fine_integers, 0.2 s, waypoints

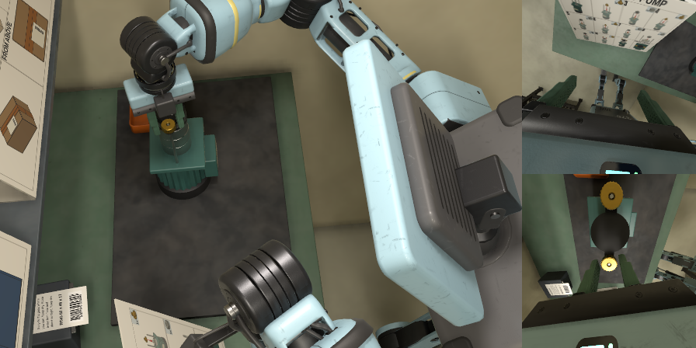R 517 -414 264, 0 0 -100, -99 -12 0, 35. L 442 121 460, 0 0 -100, 0 -100 0, 110. Base. Camera 488 421 1337, -9 -54 -84, -98 22 -4
51666,-41431,26380,23545,-20790,-48,3479,44185,12132,45974,31392,23,-17,11000,0,0,0

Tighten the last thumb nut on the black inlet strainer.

51701,-41424,26445,27987,-14235,-53,3479,44201,12123,45972,31393,21,-18,11000,-21,17,-3
